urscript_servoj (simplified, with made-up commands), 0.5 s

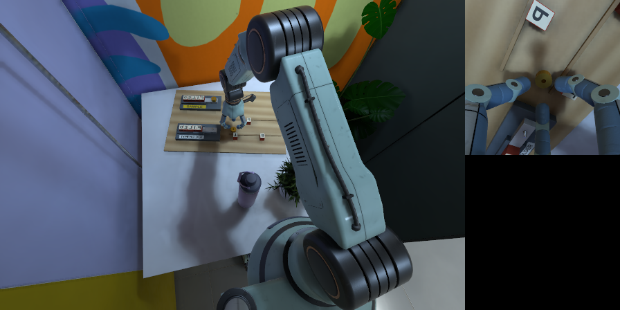R joints -9 54 87 -2 35 -156, 547 82 808, -1 -1 -100, -97 24 1, 33, tips 0 -25 146, 22 12 146, -21 12 146. Torso joints 313. Base. Head -12 63. Camera 31 197 1545, 44 -9 -89, -21 -98 0
servoj([-0.1485, 0.9442, 1.5119, -0.0391, 0.6167, -2.7168])
rq_move(195)
set_thumb([0.000, -0.025, 0.146])
set_index([0.022, 0.012, 0.146])
set_middle([-0.021, 0.012, 0.146])
set_torso([0.313])
set_base([0.000, 0.000, 0.0000])
set_head([-0.2107, 1.1018])

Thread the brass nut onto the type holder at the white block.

servoj([-0.1445, 1.0123, 1.4919, -0.0265, 0.5632, -2.7309])
rq_move(196)
set_thumb([0.000, -0.024, 0.146])
set_index([0.021, 0.012, 0.146])
set_base([0.000, 0.000, 0.0001])
